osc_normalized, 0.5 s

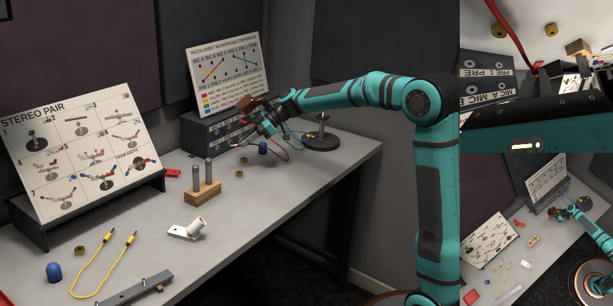R 536 -584 108, 79 7 -61, -8 100 1, 13. Base. Camera 738 858 790, -9 -89 -45, -99 11 0

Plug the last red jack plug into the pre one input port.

[0.052, -0.097, 0.010, 0.000, 0.004, -0.759, 1.00, 0.000, 0.000, 0.000]
